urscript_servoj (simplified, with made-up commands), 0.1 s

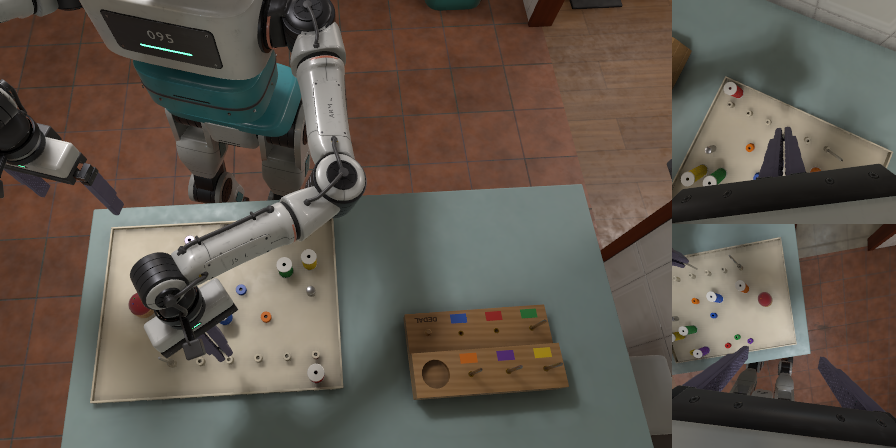R joints 110 22 -84 91 -71 102 -108, 435 -68 243, 0 0 -100, 0 -100 0, 128. L joints 84 26 -73 71 65 -102 -89, 607 224 114, 17 20 -97, 77 -64 1, 5. Torso joints 392. Base. Camera 691 455 1030, -37 -10 -92, -25 97 0
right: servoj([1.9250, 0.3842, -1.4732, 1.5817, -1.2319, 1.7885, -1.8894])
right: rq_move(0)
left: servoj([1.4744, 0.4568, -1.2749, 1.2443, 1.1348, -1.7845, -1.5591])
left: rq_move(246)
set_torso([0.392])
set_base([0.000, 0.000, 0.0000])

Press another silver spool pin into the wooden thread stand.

left: servoj([1.4556, 0.6023, -1.2487, 1.3601, 1.1544, -1.8010, -1.5951])
left: rq_move(255)
